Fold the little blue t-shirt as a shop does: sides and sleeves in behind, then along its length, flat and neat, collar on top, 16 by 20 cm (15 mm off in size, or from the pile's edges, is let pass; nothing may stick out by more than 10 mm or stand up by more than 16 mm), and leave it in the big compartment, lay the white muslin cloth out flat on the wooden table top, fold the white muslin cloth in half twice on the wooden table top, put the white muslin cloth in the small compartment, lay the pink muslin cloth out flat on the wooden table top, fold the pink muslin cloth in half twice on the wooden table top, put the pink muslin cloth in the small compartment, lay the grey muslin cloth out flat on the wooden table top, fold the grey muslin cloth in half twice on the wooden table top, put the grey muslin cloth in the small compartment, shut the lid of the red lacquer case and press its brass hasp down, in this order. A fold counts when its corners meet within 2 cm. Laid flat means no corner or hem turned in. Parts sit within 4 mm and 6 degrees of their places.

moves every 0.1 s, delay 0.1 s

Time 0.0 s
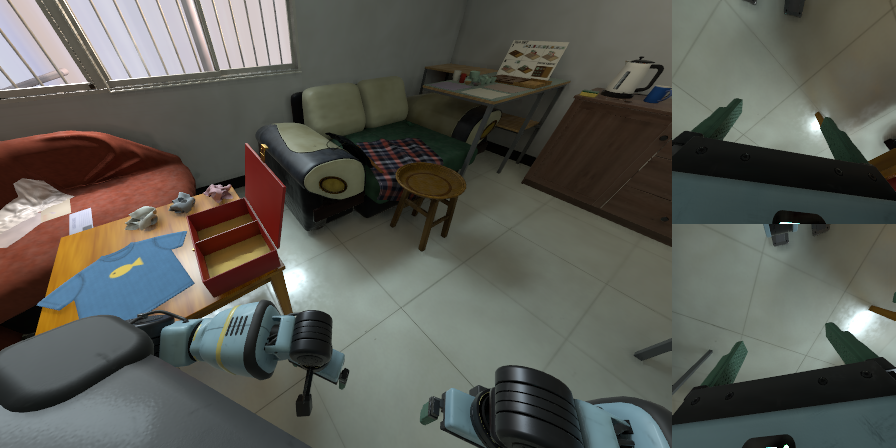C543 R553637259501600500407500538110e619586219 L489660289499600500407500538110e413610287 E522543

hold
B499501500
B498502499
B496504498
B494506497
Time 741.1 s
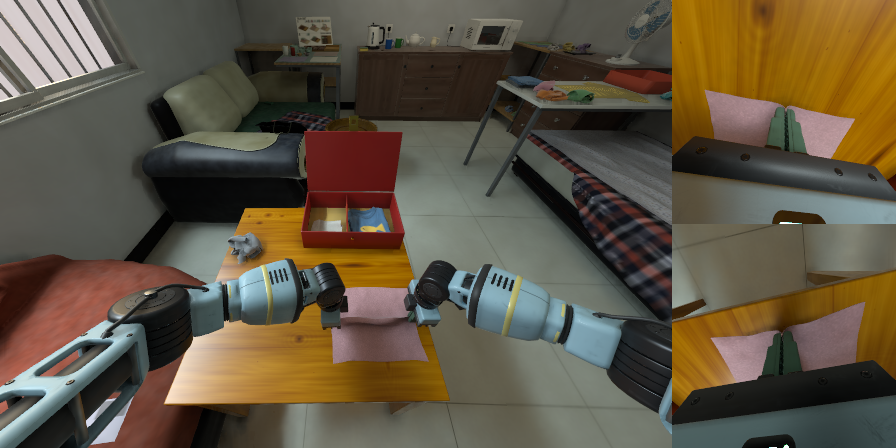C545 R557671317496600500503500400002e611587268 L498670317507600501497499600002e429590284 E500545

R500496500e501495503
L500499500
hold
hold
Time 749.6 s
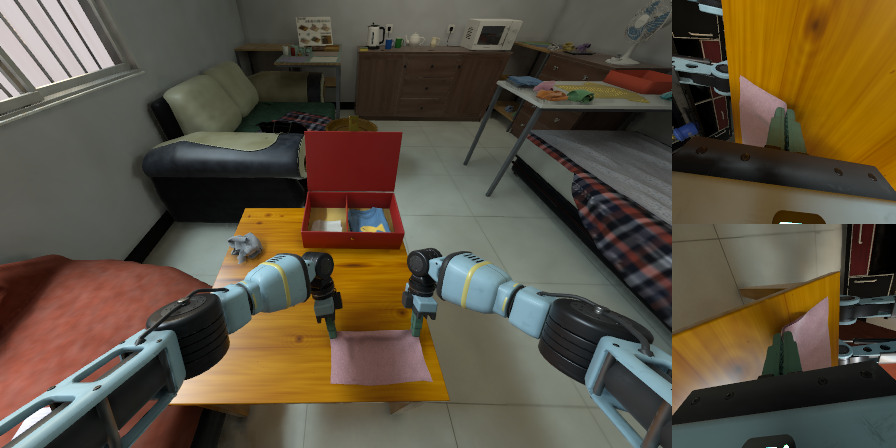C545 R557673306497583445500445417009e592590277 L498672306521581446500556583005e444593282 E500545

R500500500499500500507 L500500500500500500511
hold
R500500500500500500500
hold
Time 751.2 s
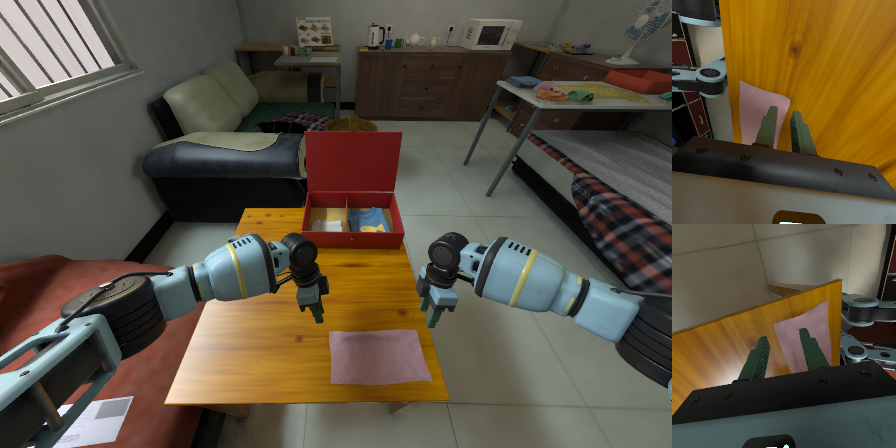C545 R563656311497596473500473404046e613579271 L487654313520594471500529596025e415585284 E500545

R506501496508500500503 L480488496511500500504
R506501494508500500500 L478489494510500500500
R505501492508501500503 L477490492510500500505
R505502490507501500500 L475491490510500500500e466490487
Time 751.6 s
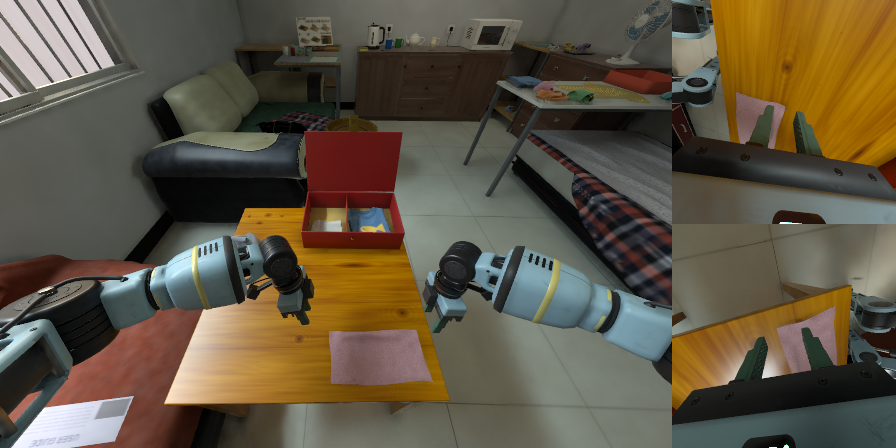C545 R565656308497599485500485401052e620578265 L478648311520597487499513599034e401582280 E500545

R504502488507500500500 L474492488510500500504
R503502488508500500500 L473493487510500500500
R503502488507500500503 L474495487510500500500
R503502490505500500500 L480497489507500500500
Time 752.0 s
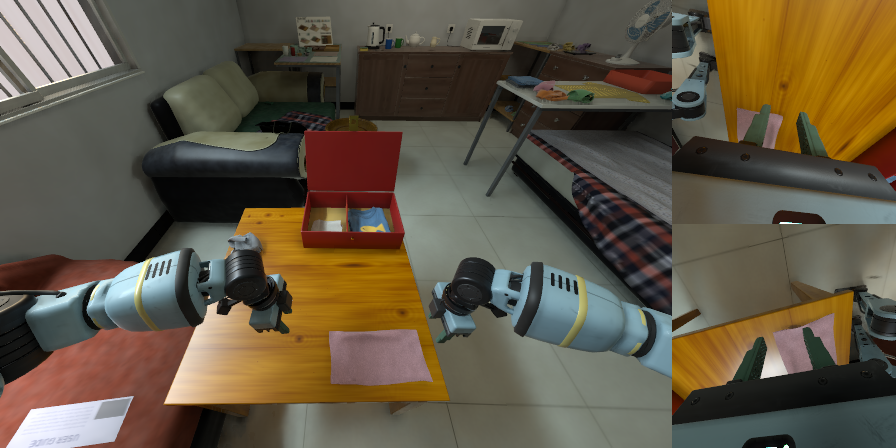C545 R567657303496600496500496400055e625577259 L466645305520598503499497600038e386578272 E500545

R502502492504500500500 L486499492504500501500
L492500496502500501500
R500500499 L498500499501500500503
L500500500
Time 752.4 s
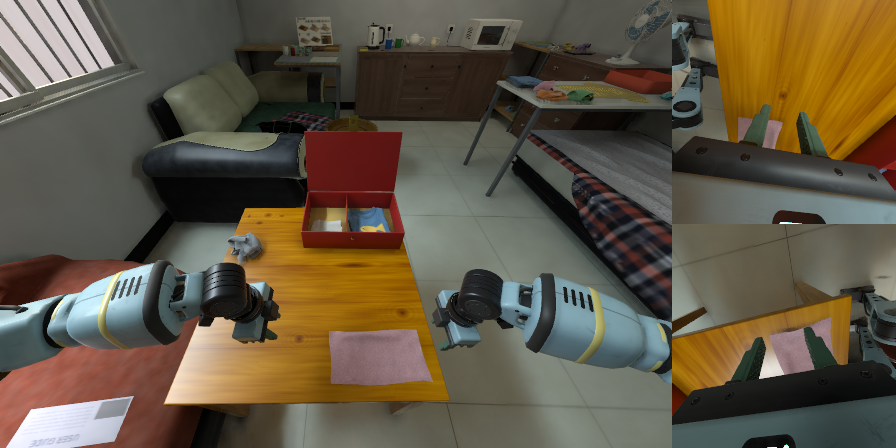C545 R567657301496600500500500400055e627577256 L462645303520598508499492600041e382577268 E500545

hold
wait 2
R496500498 L495500500
R490501496 L488499499
R484503493e493503507 L481497499
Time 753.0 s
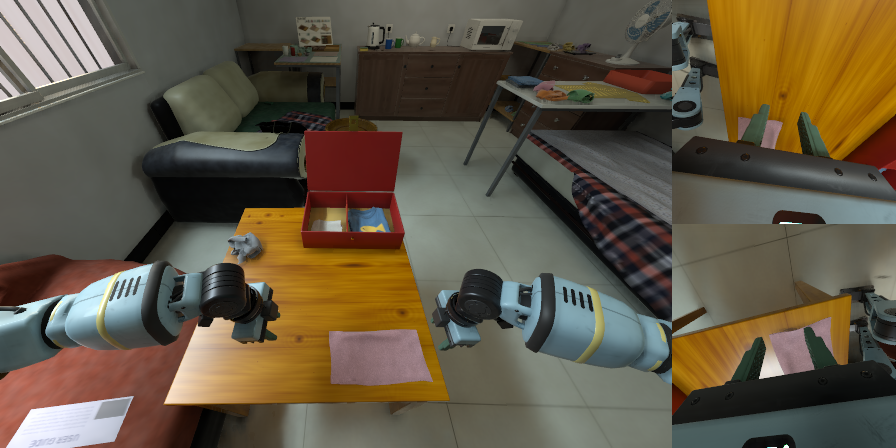C545 R566657300496600500500500400055e626578257 L460645303520598507499493600041e380576267 E500545

R480504490500500499500 L475496499
R478505491 L471496498
R479507490 L469497497
R481508492 L469497497
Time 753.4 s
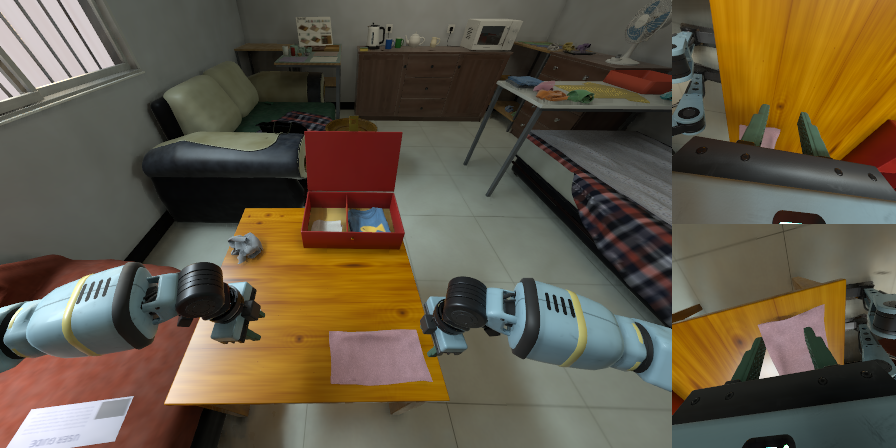C545 R557659297497600500500500400055e622581260 L449643302520598507499493600041e372572259 E500545

R482510493500500499500 L469496497
R485511495 L470496497
R487511496 L470497497
R490512497 L470497496e486484482
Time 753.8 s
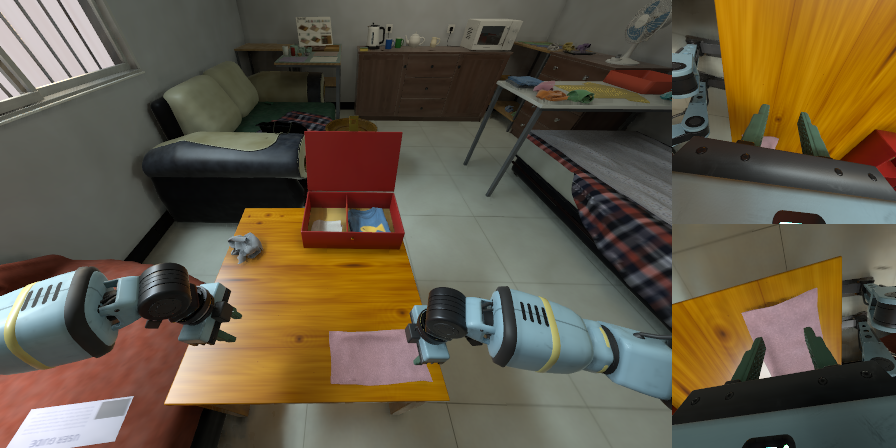C545 R550664294498600500500500400055e617586262 L435642301520598507499493600041e365567250 E500545

R491514498 L469497496
R493516499 L471497495
R495517499 L473498495
R496514499 L479499496
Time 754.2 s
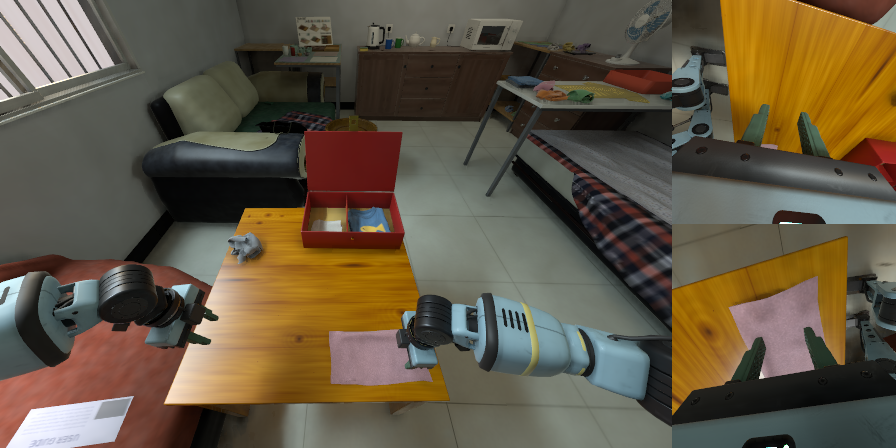C545 R546670293498600500500500400055e613590263 L422640299520598508499493600041e360561242 E500545

R498509500 L486499498
R499504501 L493499499
hold
hold
